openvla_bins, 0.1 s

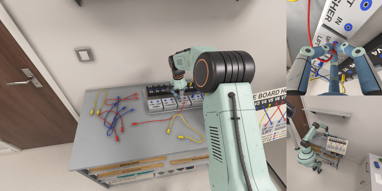R 233 3 799, 24 71 66, -13 -65 75, 6, tips 0 -11 146, 7 4 145, -12 6 146. Base. Camera 1523, 0 -68 -73

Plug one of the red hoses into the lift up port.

127 130 130 128 128 128 32 128 128 128 128 128 128 128 128 128 128 128 128
